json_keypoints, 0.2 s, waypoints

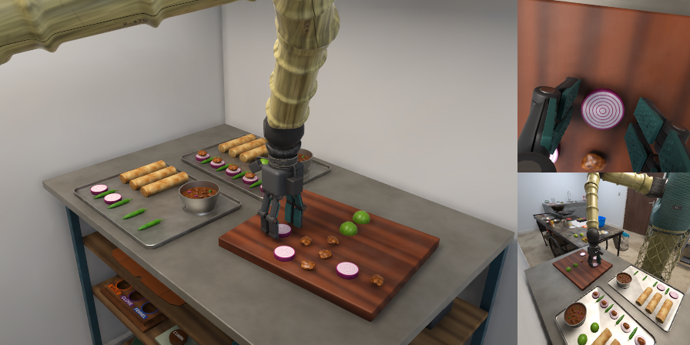R 728 -402 50, 0 0 -100, 95 -32 0, 61. Base. Camera -115 -866 639, 77 48 -43, 53 -85 0
{"arm": {"points": [728.5, -401.3, 170.4, 690.0, -388.6, 50.4, 766.5, -414.7, 50.3]}, "base": [0.0, 0.0, 0.000]}

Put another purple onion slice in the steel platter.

{"arm": {"points": [727.6, -402.1, 162.8, 689.3, -389.4, 42.8, 765.8, -415.5, 42.8]}, "base": [0.5, 0.0, -0.001]}
